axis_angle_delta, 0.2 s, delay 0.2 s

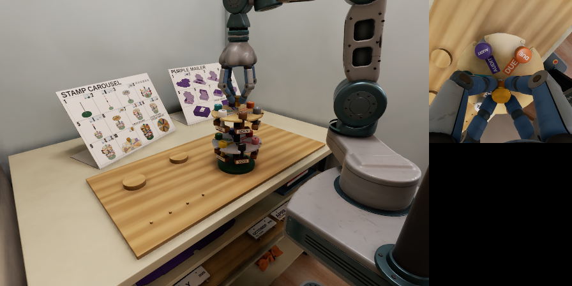R 465 47 256, -1 0 -100, -100 9 1, 22, tips 0 -20 157, 22 0 157, 0 21 158, -20 0 157. Base. Camera -85 543 452, 73 -53 -43, -60 -80 -2

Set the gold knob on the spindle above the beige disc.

position: 0.0 0.0 -0.2; rotation: 0.28 -0.89 -0.35 0.7; gripper: 0.8; thumb: 0.0 2.2 -1.2; index: -3.3 0.0 -2.1; middle: 0.0 -3.4 -2.2; ring: 3.1 0.0 -2.0
base: 0.0 0.0 0.0
